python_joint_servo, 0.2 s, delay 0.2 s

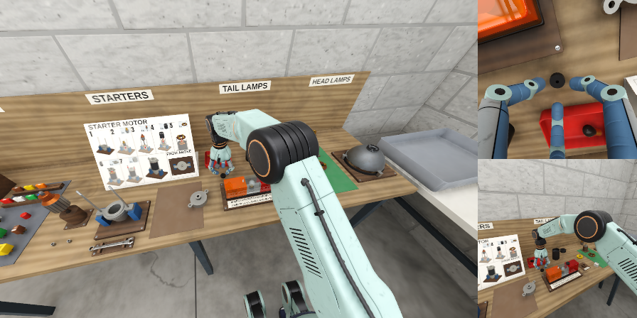R joints -15 39 66 -3 65 -29, 578 157 54, -1 0 -100, 71 70 -1, 38, tips 0 -27 147, 24 13 147, -24 14 147. Torso joints 160. Base. Camera 61 192 615, 71 -16 -69, -22 -98 0
arm.servo_j([-0.260, 0.679, 1.147, -0.049, 1.139, -0.503])
arm.gripper.move(0.038)
arm.move_thumb(0.000, -0.027, 0.147)
arm.move_index(0.024, 0.013, 0.147)
arm.move_middle(-0.024, 0.014, 0.147)
torso.move(0.160)
base.move(0.000, 0.000, 0.000)

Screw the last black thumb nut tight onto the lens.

arm.servo_j([-0.258, 0.683, 1.158, -0.049, 1.122, -0.501])
